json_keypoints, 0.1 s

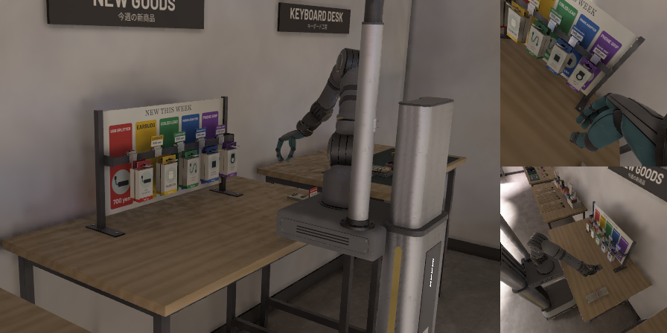R 418 -229 181, 3 18 -98, 100 1 4, 16, tips 12 25 104, 18 53 105, 4 54 105. Base. Camera -687 1516 622, 57 -79 -22, -81 -59 3
{"arm": {"points": [414.1, -251.1, 298.5, 400.1, -229.4, 179.9, 435.9, -229.0, 181.2], "thumb": [12.4, 25.1, 104.3], "index": [18.1, 53.4, 105.2], "middle": [3.6, 53.7, 105.4]}, "base": [0.0, 0.0, 0.000]}

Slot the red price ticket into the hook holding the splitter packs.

{"arm": {"points": [382.9, -325.6, 264.1, 370.8, -297.5, 146.7, 406.1, -297.8, 148.3], "thumb": [12.6, 25.7, 104.3], "middle": [3.7, 53.8, 105.4]}, "base": [0.1, -0.1, 0.000]}
